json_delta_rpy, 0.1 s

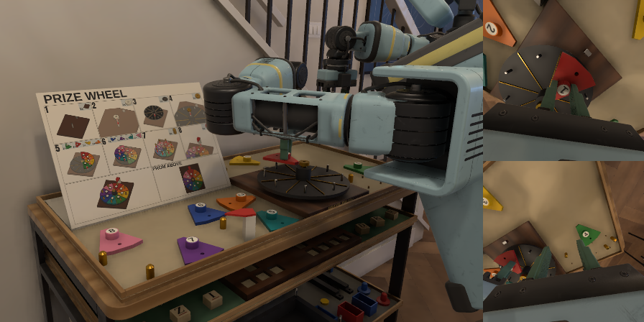R 519 -140 190, -1 0 -100, -26 -97 0, 50. L 498 80 99, -1 0 -100, 50 -87 -1, 24. Base. Camera -234 851 408, 73 -61 -30, -64 -77 2

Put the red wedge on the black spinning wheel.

{"left": {"position": {"x": 0.1, "y": -0.3, "z": -1.1}, "rotation": {"roll": -0.2, "pitch": 0.0, "yaw": 0.1}, "grip": 0.12}}
